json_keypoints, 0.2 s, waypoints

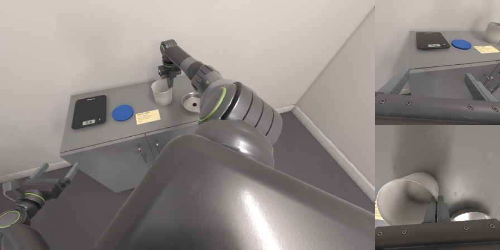R 509 -637 890, 3 5 -100, -55 -83 -6, 2. L 628 -32 888, 47 -81 -34, -87 -50 0, 110. Camera 91 -67 1474, 28 -52 -81, -88 -48 0
{"right": {"points": [505.0, -642.7, 1010.2, 515.0, -627.2, 891.1, 502.7, -645.8, 889.7]}, "left": {"points": [571.7, 65.8, 929.4, 571.6, -64.3, 888.3, 684.3, 0.5, 888.5]}}

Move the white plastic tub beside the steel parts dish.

{"right": {"points": [505.2, -642.0, 1009.1, 523.2, -615.1, 890.9, 495.6, -657.1, 887.8]}, "left": {"points": [572.5, 65.8, 928.9, 573.0, -64.4, 888.0, 685.4, 0.8, 888.2]}}
